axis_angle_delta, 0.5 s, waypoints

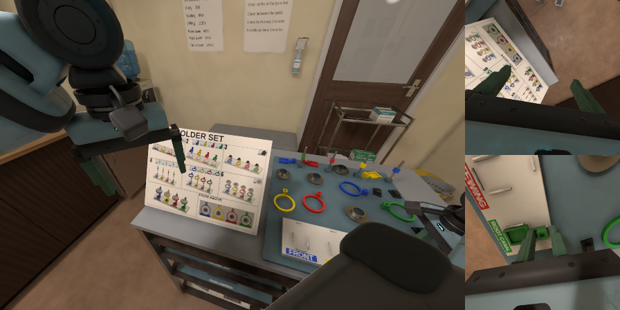R 116 -567 910, 0 -1 -100, 74 -67 0, 26. L 432 4 1161, 0 0 -100, 0 100 0, 110. Base. Camera 178 -40 1357, 72 -37 -59, -45 -89 0

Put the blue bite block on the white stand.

right position: 1.7 0.4 4.2; rotation: -0.01 0.00 1.00 6.5
left position: 0.0 0.0 0.0; rotation: 0.44 0.88 0.20 0.1
base: 0.0 0.0 0.0
